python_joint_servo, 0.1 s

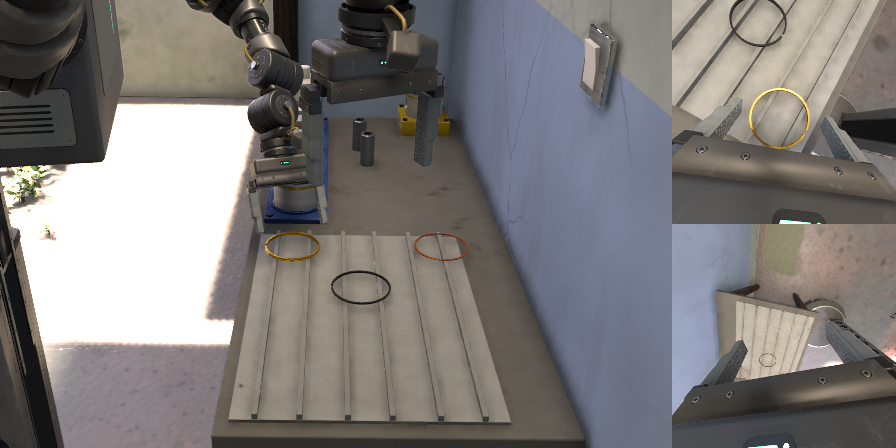R joints 149 52 -136 120 -78 30 -138, 416 -403 409, 0 0 -100, -97 -26 0, 110. L joints 69 43 -111 116 -28 -16 -117, 402 127 61, 9 -57 -82, -99 -15 0, 110. Torso joints 829. Base. Camera 257 -1056 700, 17 86 -47, 98 -18 2
right.servo_j([2.600, 0.907, -2.378, 2.102, -1.356, 0.526, -2.403])
right.gripper.move(0.110)
left.servo_j([1.201, 0.759, -1.929, 2.025, -0.490, -0.287, -2.039])
left.gripper.move(0.110)
torso.move(0.829)
base.move(0.000, 0.000, 0.000)

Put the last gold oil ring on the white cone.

left.servo_j([1.195, 0.756, -1.930, 2.018, -0.485, -0.287, -2.045])
